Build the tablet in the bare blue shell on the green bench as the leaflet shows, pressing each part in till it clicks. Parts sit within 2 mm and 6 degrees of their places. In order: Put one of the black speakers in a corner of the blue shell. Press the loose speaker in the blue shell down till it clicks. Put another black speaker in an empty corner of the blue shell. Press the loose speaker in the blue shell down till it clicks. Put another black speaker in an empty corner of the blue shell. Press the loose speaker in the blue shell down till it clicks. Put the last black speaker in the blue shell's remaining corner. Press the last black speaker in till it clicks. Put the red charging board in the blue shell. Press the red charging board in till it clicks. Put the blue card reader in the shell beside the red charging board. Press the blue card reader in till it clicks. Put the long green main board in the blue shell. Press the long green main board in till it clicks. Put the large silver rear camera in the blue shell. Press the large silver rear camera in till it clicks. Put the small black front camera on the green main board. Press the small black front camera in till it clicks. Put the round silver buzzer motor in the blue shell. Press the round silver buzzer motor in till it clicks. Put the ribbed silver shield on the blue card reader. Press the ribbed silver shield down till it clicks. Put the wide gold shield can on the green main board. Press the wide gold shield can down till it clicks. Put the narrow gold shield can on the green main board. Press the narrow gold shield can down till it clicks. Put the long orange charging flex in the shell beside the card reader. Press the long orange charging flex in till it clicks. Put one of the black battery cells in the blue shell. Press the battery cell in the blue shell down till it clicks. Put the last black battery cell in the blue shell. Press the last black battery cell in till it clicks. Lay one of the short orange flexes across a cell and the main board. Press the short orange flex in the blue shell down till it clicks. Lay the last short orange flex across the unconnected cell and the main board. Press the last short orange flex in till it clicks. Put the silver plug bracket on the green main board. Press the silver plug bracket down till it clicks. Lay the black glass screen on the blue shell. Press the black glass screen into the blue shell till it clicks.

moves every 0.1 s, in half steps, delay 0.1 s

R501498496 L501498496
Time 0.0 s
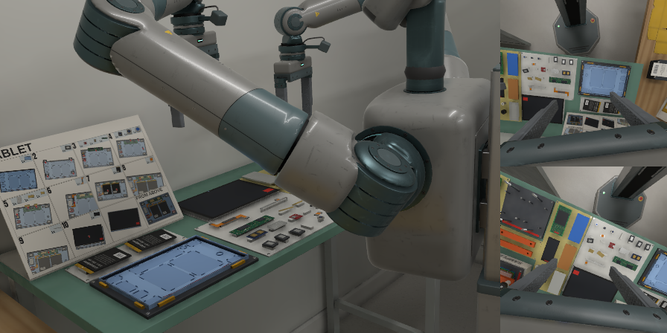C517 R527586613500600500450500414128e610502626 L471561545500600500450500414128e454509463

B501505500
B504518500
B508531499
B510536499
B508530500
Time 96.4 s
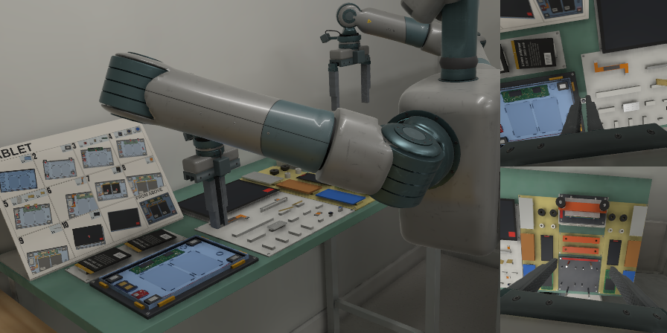C517 R574588678500600500576500565128e653548662 L471626552502600502571497570012e456533471

L397520464
L424526471500500500500
L449526481
L472518488
hold
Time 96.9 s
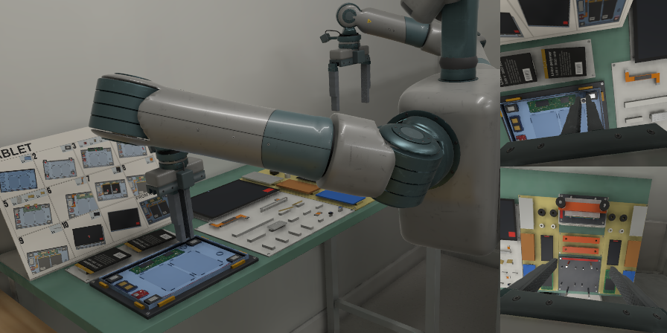C517 R574588678500600500576500565128e653548662 L455631547503600502571496570012e454539464

hold
hold
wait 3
L500508498
L500516498
L500518498
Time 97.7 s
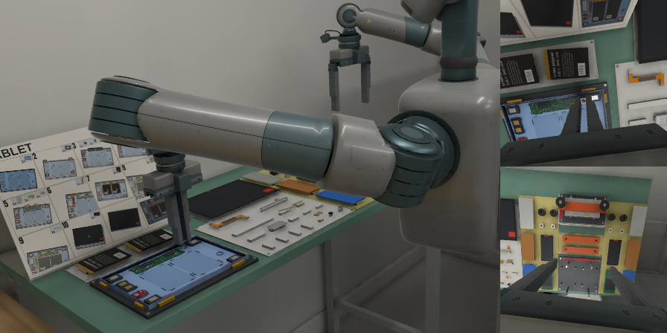C517 R574588678500600500576500565128e653548662 L455632547503600502571497570012e453539464

L500512498
hold
L500502498502500500510
L500500498502500500506
hold
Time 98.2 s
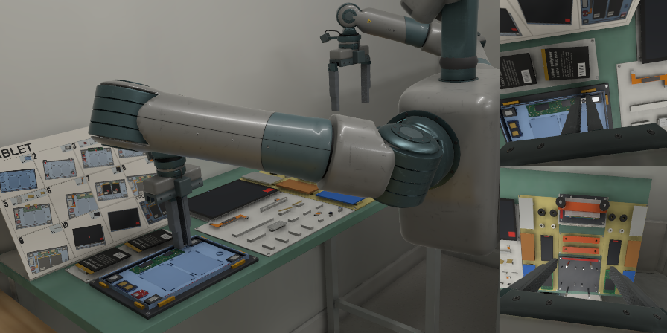C517 R574588678500600500576500565128e653548662 L455634547503600502571496570022e453540464

L500498498500500500500
Le501496504
hold
hold
hold
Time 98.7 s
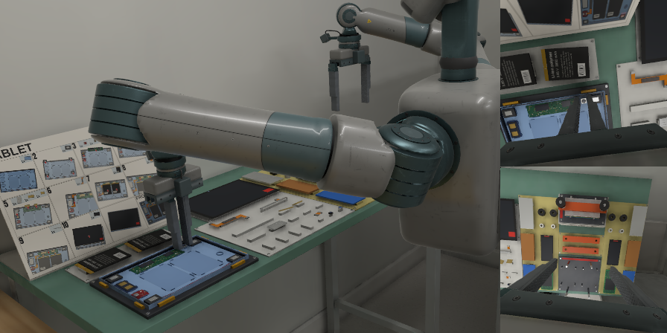C517 R574588678500600500576500565128e653548662 L455634547503600503571496570018e453540464

L501490496497500503500
L501480496495500505482
L501480496
L500486498497500503500
hold
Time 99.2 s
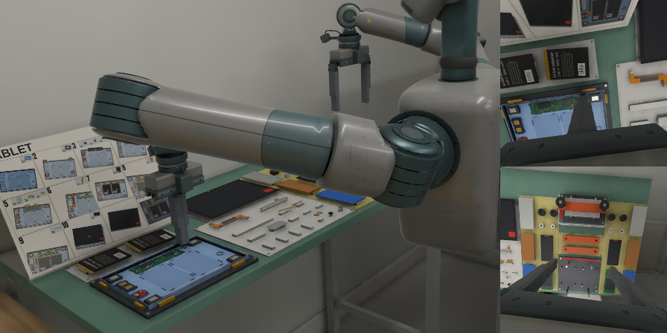C517 R574588679500600500576500565128e653548662 L455632547500600500571500570000e454538466

hold
L501506496
L501514496
L501524496
L500530498
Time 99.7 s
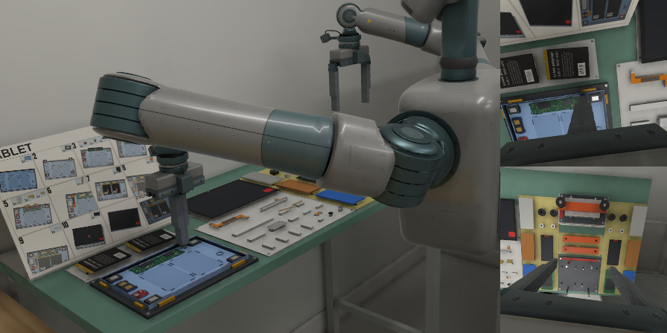C517 R574588678500600500576500565128e653548662 L455634547500600500571500570000e454538466

L500524498
hold
hold
hold
L502492498
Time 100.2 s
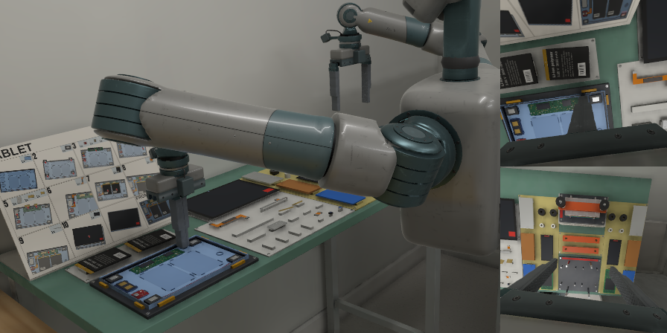C517 R574588678500600500576500565128e653548662 L455634547499600500571500570000e454539466

L506466499500502498521
L523452505500514498500
L545446512500528500500e510468512
L578462525500542500500e511472535
L605480535500552500500e511478554
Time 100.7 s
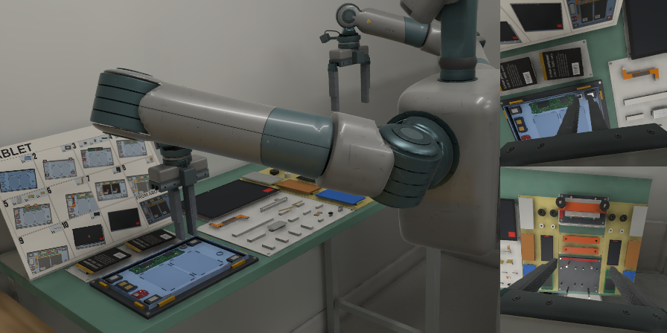C517 R574588678500600500576500565128e653548662 L460627549500600500579500561021e455535468

L622492543500558500500
L628498544500562500500
L632498545500562500500
L632498545500562498500
L632498545500562498500e525494593
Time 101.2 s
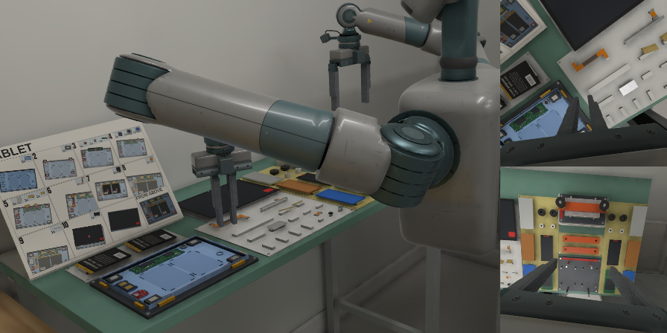C517 R574588678500600500576500565128e653548662 L486626559499600500597501524021e458532483

L632500545500562498500
L633500545500562498500
L633500545500562498500
L633498545500562498500
L632498545500562498500e553502607
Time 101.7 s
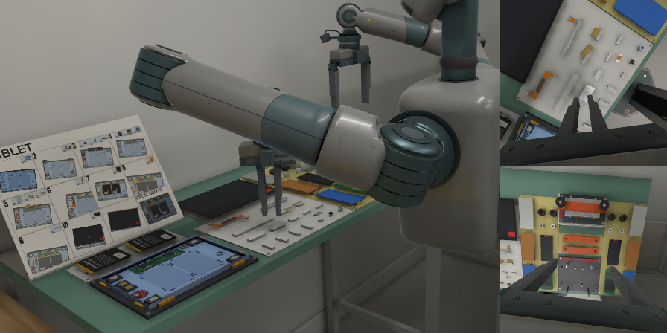C517 R574588679500600500576500565128e653548662 L512627568500600500598500480021e465531503

L632498545502562500500
L628498542502562500500
L613502537500562498500
L594506530500558498500
L567512521500548498500
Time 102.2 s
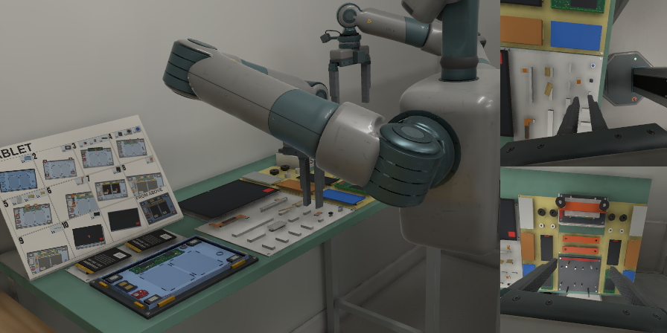C517 R574588679500600500576500565128e653548662 L536627577500600500581500441021e477532523

L546514514500536498500
L525512505
hold
L504502499502504500500
hold
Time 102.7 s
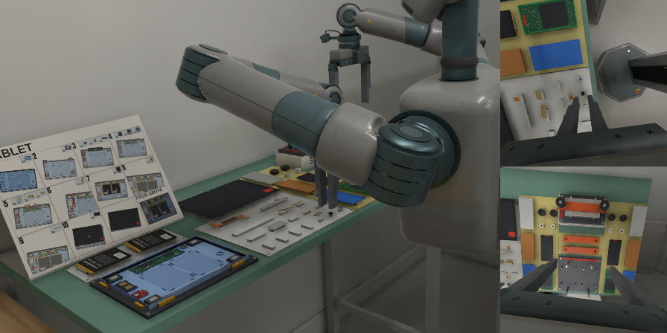C517 R574588678500600500576500565128e653548662 L542629579500600500570500429021e479535528

hold
hold
hold
L505510503
L509522506
L509528506
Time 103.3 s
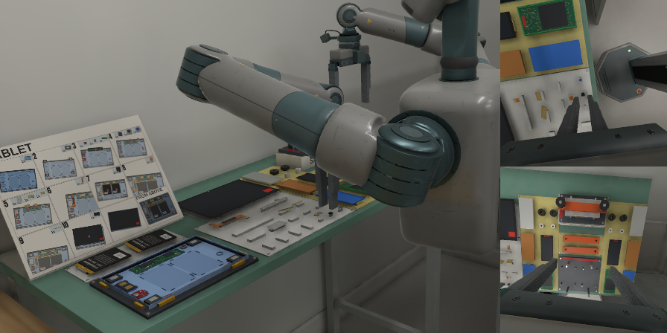C517 R574588678500600500576500565128e653548662 L542631580500600500570500429021e480536529

L505526503
L502516500
L500510498
hold
hold
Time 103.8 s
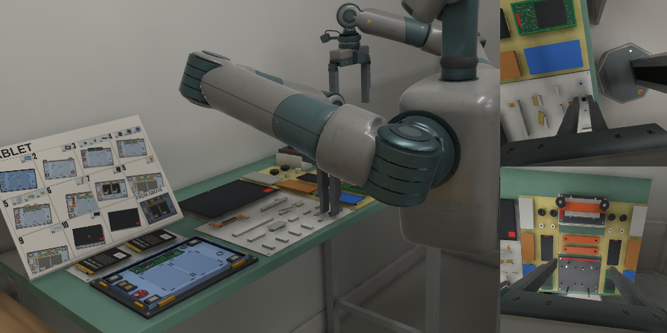C517 R574588678500600500576500565128e653548662 L543634581500600500570500429021e480538531

hold
L501500496500500500479
hold
hold
L500498498
hold
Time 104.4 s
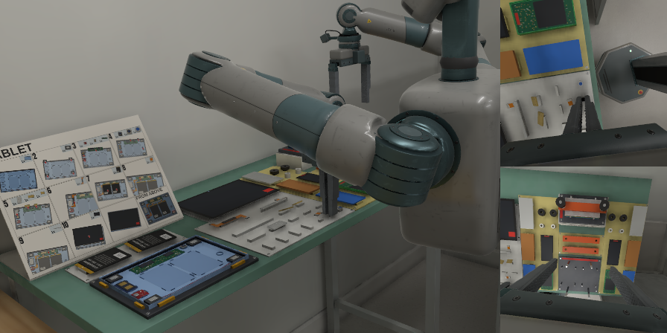C517 R574588678500600500576500565128e653548662 L543635581500600500570500429008e480538531

hold
L500478498
L497460495500498500500
L482452488500488500500
L465456480500476500500e480468461
L439470468500464500500e465474443
L415482459500456500500e451482426
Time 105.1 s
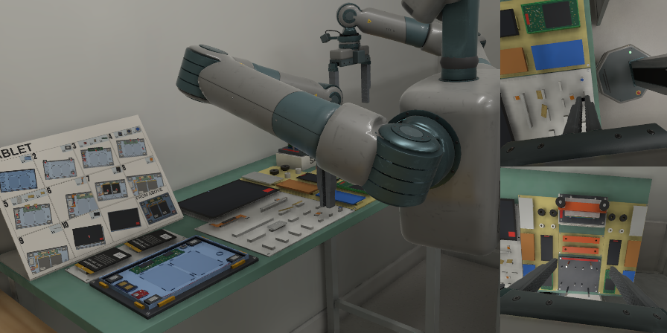C517 R574588678500600500576500565128e653548662 L540628579500600500575500434008e478533525

L394492449500452500500e440490409
L382496442500450500500e436498398
L376498439500450500500e438496388
L372500438500450500500
L372498438498448502500
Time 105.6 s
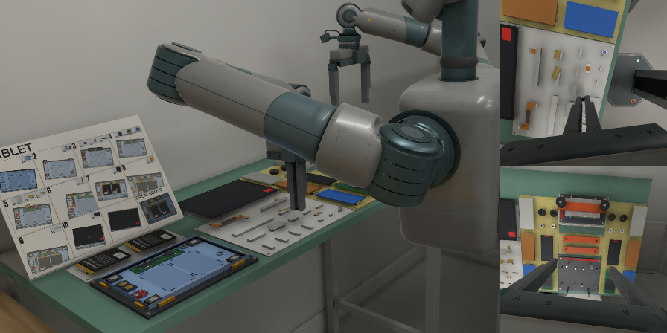C517 R574588678500600500576500565128e653548662 L518626569500600501593500463008e465532504

L372498438498448502500
L370498437500448502500
L370498437500450502500
L370500437500450500500e474508394
L372500438500450500500
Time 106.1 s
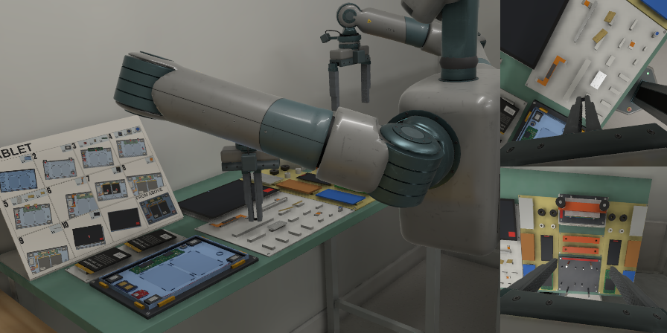C517 R574588678500600500576500565128e653548662 L492626557500600500600500498008e457533481

L372500438500448500500
L372498438500448502500
L370498437500448502500
L372498438500448502500
L378498439500450502500e495514436
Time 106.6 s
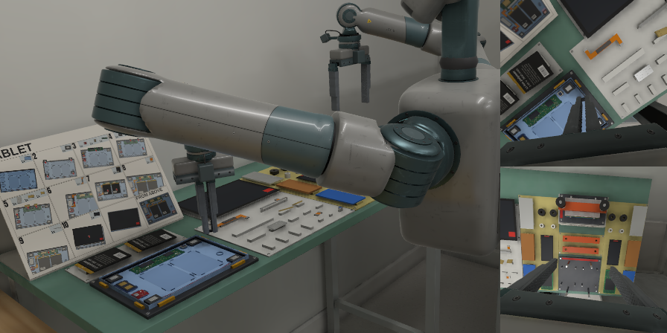C517 R574588678500600500576500565128e653548662 L466626545501600500594499533008e454536462

L387502445500450502500e499508449
L404512453500450502500
L423522461500452502500
L445526472500460502500
L463524480500472502500
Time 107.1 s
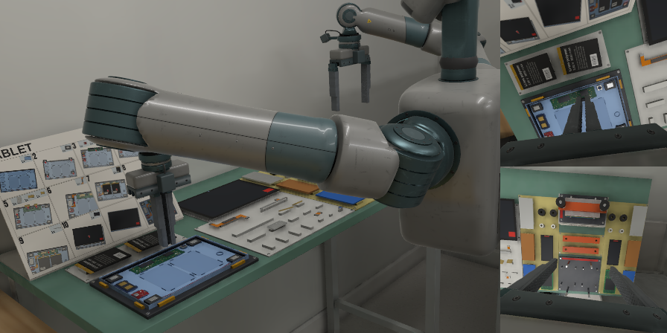C517 R574588678500600500576500565128e653548662 L445629535500600500577500564008e454539453

L482514490500484502500
L493506494500492500500
hold
hold
hold
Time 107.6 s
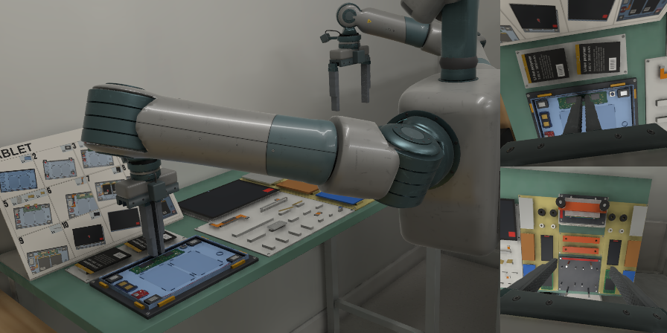C517 R574588678500600500576500565128e653548662 L442631534500600500570500571008e454540453

hold
hold
L500510498
L500518498
L500520498
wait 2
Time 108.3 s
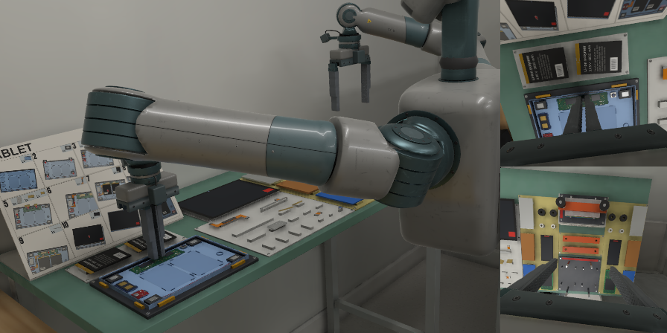C517 R574588678500600500576500565128e653548662 L442634534500600500571500571008e453541453

L500502498502500500510
L501500496502500500506
hold
L500498498500500500500
hold
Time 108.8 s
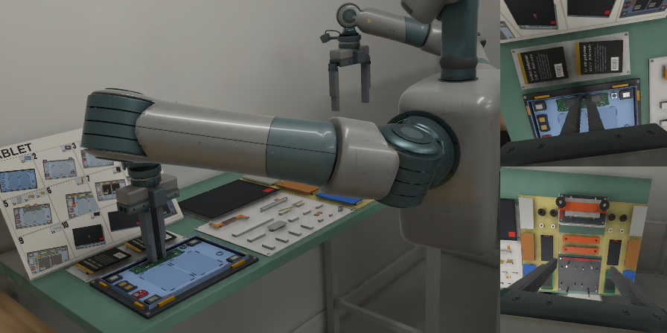C517 R574588678500600500576500565128e653548662 L442634534500600500571500571014e453542453

hold
hold
L500486498
L500474498500500500486
L500474498
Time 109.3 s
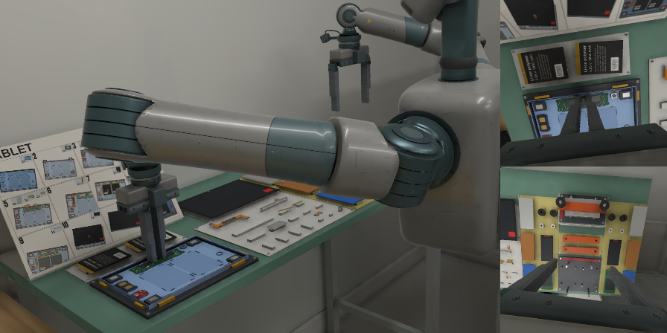C517 R574588678500600500576500565128e653548662 L442634534500600500571500571011e453541453

hold
hold
hold
L500508498
L500518498
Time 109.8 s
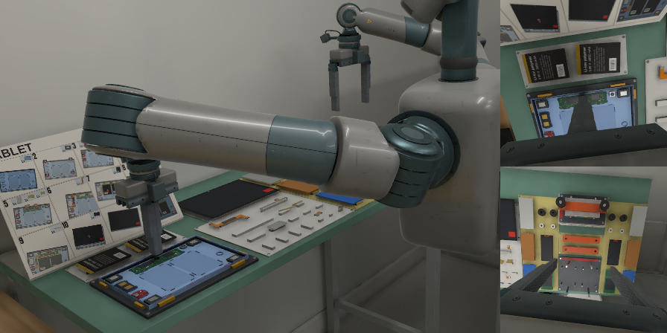C517 R574588678500600500576500565128e653548662 L442631534500600500570500571000e454540453

L502530498
L500532498
L500524498
hold
L501522496
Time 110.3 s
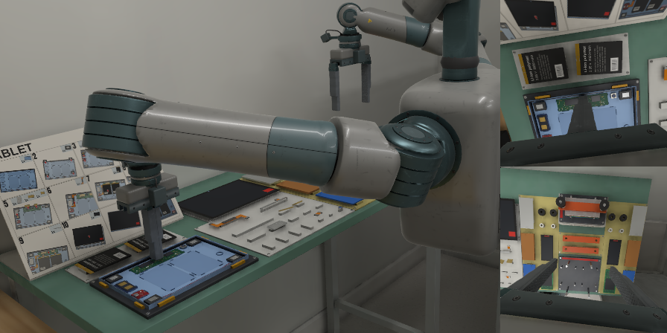C517 R574588678500600500576500565128e653548662 L442634534500600500570500571000e453542453

hold
hold
hold
L503492497
L506468499500500500524e506478501
L518454504500504500500
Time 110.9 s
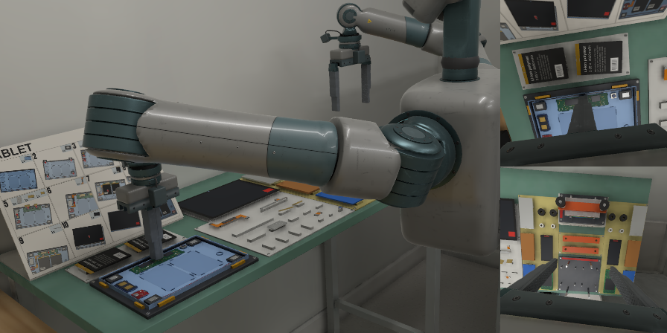C517 R574589679500600500576500565128e653548662 L442634534500600500570500571013e453541453

L534448513500508500500
L560462523500514500500
L580478536500516500500
L601490546500518500500
L615496554500518500500e504480566
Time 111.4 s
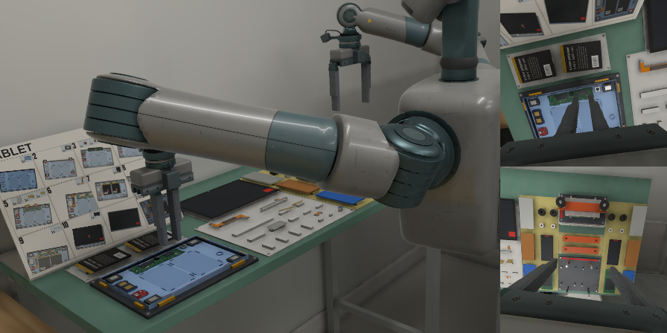C517 R574588678500600500576500565128e653548662 L454627540500600500576500565024e454536457

L625498558500520498500e506480575
L629498558500520498500e510480586
L631500557500520498500e513482591
L631500557500518498500
L631500559500518500500
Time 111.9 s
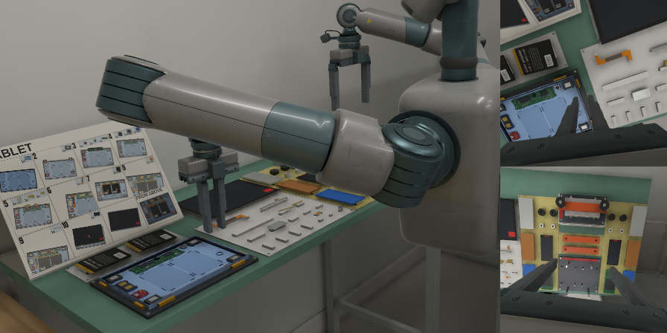C517 R574588678500600500576500565128e653548662 L479627552500600500584500554024e457531474

L631498559500518500500
L631498559500520498500
L631498559502520498500e538490610
L631500557502518498500e545490614
L631498557500518498500e551492615
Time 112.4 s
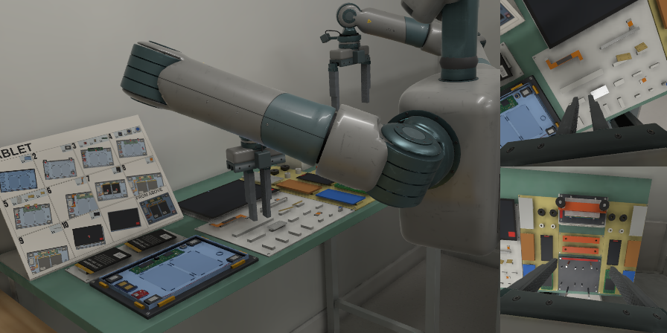C517 R574588679500600500576500565128e653548662 L505626564499600500591501542024e464528497

L631498557500518498500e557494615
L631498559500520498500
L631500559500520498500
L627500558502520500500
L619498554502518500500
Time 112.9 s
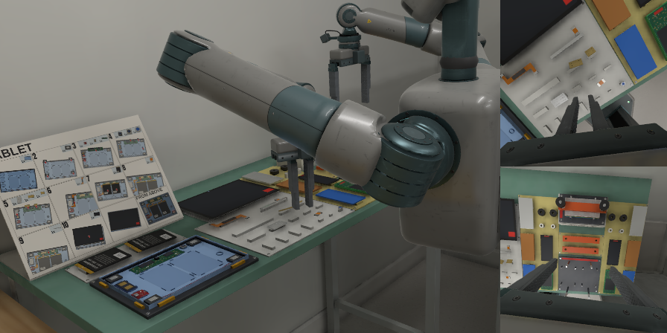C517 R574588679500600500576500565128e653548662 L531627577500600499595500530024e476527520

L608498548502518500500
L592502540500518498500
L573506530500518498500
L553510522500514498500
L534512513502510498500
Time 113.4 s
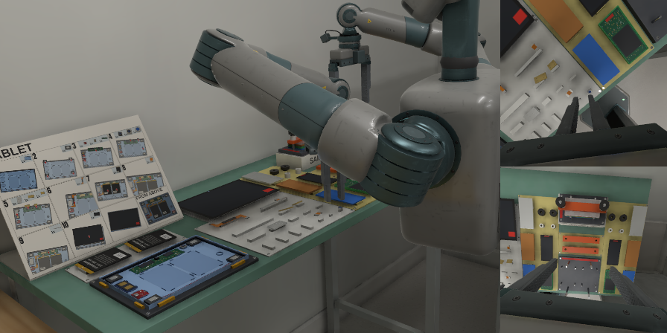C517 R574588679500600500576500565128e653548662 L549627585500600499598500518024e488529534

L519510506502506498500
hold
hold
hold
hold
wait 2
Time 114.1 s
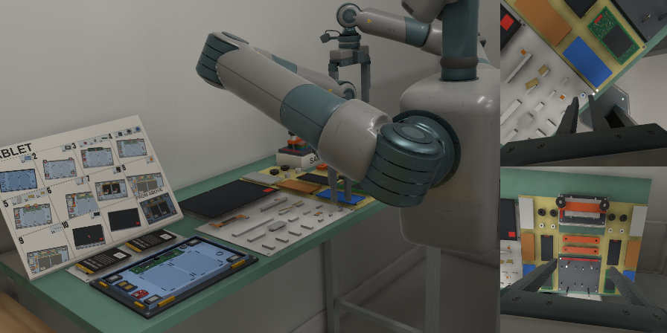C517 R574588678500600500576500565128e653548662 L551629586500600500599500515024e489530536

L500508502500516500500
L499516506500530500500
L498520508500534500500
L499516506500530500500
L499516504
L500516500
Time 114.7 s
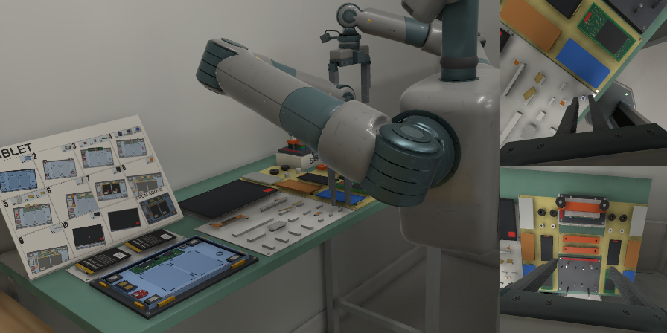C517 R574588679500600500576500565128e653548662 L551632588501600500600499498024e489535538

L500514498
hold
L500504498
hold
L500500498500502500476
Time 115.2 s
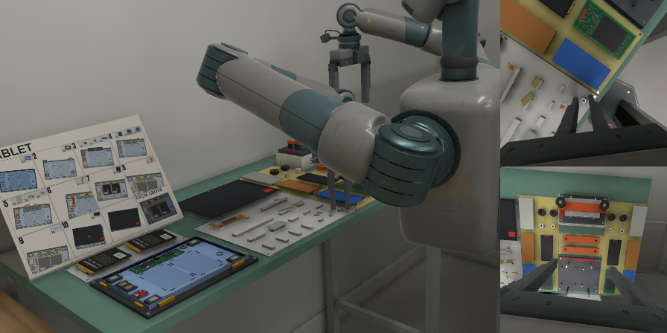C517 R574588678500600500576500565128e653548662 L551634588500600500600500496024e489536538

hold
hold
hold
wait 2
L501478496e505484497
L495460493
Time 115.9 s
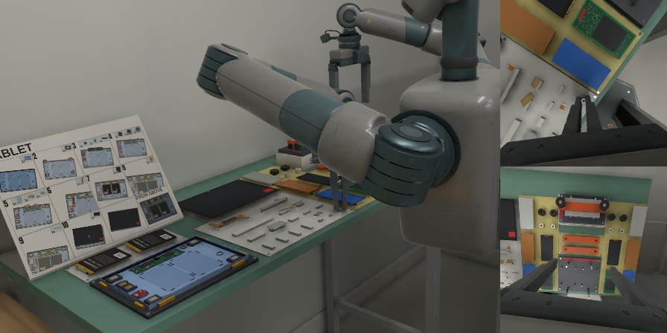C517 R574588678500600500576500565128e653548662 L551634588500600500600500495010e489536538

L478452481502508500500
L454456466500520500500
L424470445500530500500
L401482428500538500500
L385492416500542500500
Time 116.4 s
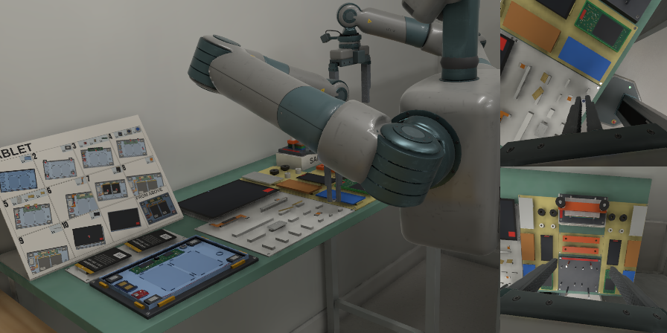C517 R574588678500600500576500565128e652548662 L543627583500600500599500484010e480531527

L378498410500544502500
L376500410500544502500e418512376
L377500408498544502500
L376498410498544502500
L376498410498544500500
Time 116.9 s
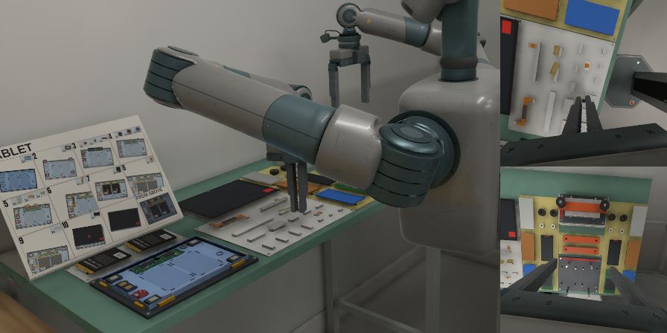C517 R574588678500600500576500565128e653548662 L518626565500600501589500455010e463534501

L376498410500544500500e447520356
L377500408500544500500
L377500408500544502500
L378500410500544502500
L391508419500544502500
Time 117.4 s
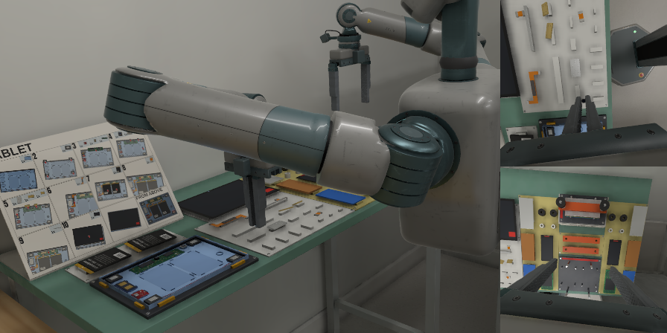C517 R574588678500600500576500565128e653548662 L493627548501600501571500430010e454539471

L406518431500542502500e489530401
L431526448498536502500
L454526466498526502500
L474520480
hold
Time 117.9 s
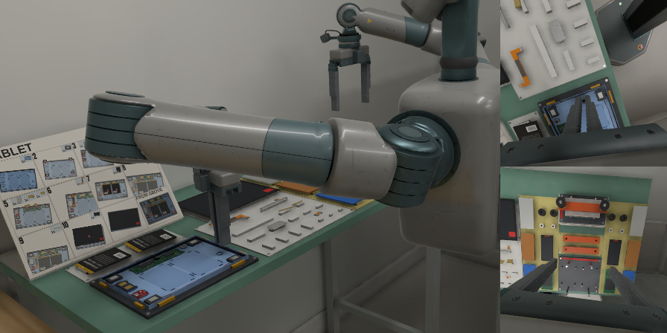C517 R574588678500600500576500565128e653548662 L477631536500600500551500414010e452544457

hold
hold
hold
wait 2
L500508498
L500518498
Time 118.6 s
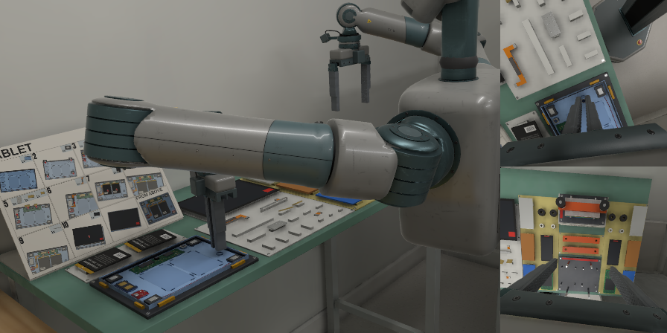C517 R574588678500600500576500565128e653548662 L476632536500600500550500414010e452545457

L500520498
L500514498502500500500
hold
L501502496502500500510
L501500496500500500506
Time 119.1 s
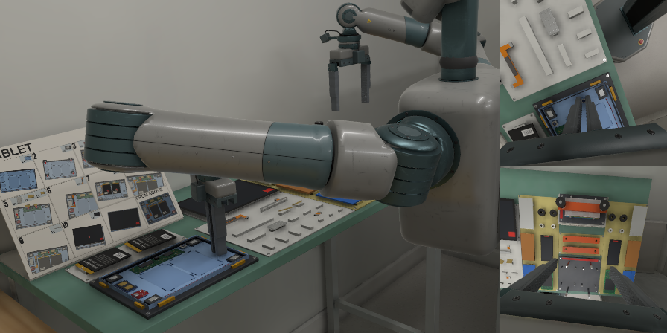C517 R574588678500600500576500565128e653548662 L476635536500600500550500413018e452546457

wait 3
L500498498
hold
hold
L500486498
L500478498500500500484
L500478498
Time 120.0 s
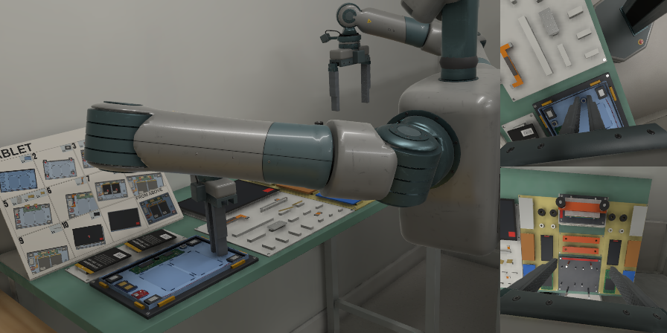C517 R574588678500600500576500565128e653548662 L476633536500600500550500413000e452546457

hold
hold
hold
L500506498
L500516498
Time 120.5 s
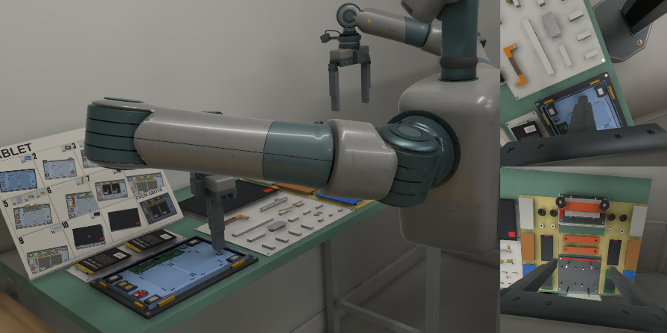C517 R574588678500600500576500565128e653548662 L476632536500600500550500413000e452545456

L500526498
L500530498
L501524496
L501520496
hold
